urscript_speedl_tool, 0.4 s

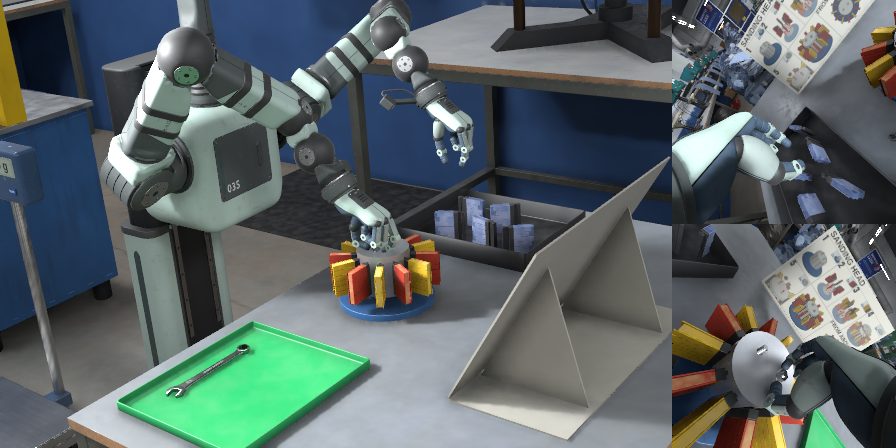R 6 682 1567, 1 100 -1, 85 -1 -53, 12, tips 14 21 91, 15 54 92, 6 37 54, -9 36 48. L 170 604 1797, 1 100 0, -77 0 64, 14, tips 13 -21 104, 13 -57 105, 5 -37 63, -8 -28 56. Base. Camera 784, -3 37 93, 100 9 0

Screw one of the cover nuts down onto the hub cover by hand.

speedl(in_tool([0.000, 0.001, 0.001, 0.00, 0.00, -1.94]), a=5) # right
rq_move(215) # right
set_thumb([0.003, 0.009, -0.004]) # right
set_index([0.000, -0.004, -0.004]) # right
set_middle([0.000, -0.002, 0.013]) # right
set_ring([0.001, -0.004, 0.012]) # right
speedl(in_tool([0.001, 0.000, 0.000, 0.00, 0.00, 0.00]), a=5) # left
rq_move(212) # left
set_thumb([0.000, 0.000, 0.000]) # left
set_index([0.000, 0.000, 0.000]) # left
set_middle([0.000, 0.000, 0.000]) # left
set_ring([0.000, 0.000, 0.000]) # left
set_base([0.000, 0.000, 0.000])
